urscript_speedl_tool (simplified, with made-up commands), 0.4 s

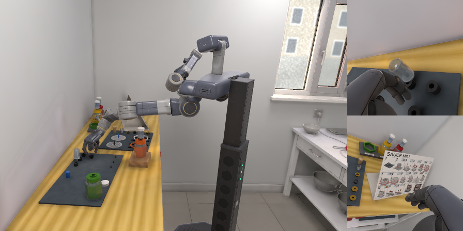R 56 337 1856, 0 100 0, -86 0 52, 96, tips 15 -12 123, 21 106 124, 4 106 125, -13 107 122, -28 104 102. L -439 689 1408, -1 100 0, 73 1 69, 35, tips 15 -22 124, 24 -72 125, 6 -72 125, -10 -40 66, -22 -39 60. Base. Camera 739, 2 30 95, 100 -6 0

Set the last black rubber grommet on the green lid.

right: speedl(in_tool([0.000, 0.000, 0.000, 0.00, 0.00, 0.00]), a=5)
right: rq_move(0)
right: set_thumb([0.000, 0.000, 0.000])
right: set_index([0.000, 0.000, 0.000])
right: set_middle([0.000, 0.000, 0.000])
right: set_ring([0.000, 0.000, 0.000])
right: set_little([0.000, 0.000, 0.000])
left: speedl(in_tool([-0.001, -0.003, 0.047, 0.00, 0.00, 0.00]), a=5)
left: rq_move(161)
left: set_thumb([0.000, 0.000, 0.000])
left: set_index([0.000, 0.000, 0.000])
left: set_middle([0.000, 0.000, 0.000])
left: set_ring([0.000, 0.000, 0.000])
left: set_little([0.000, 0.000, 0.000])
set_base([0.000, 0.000, 0.000])
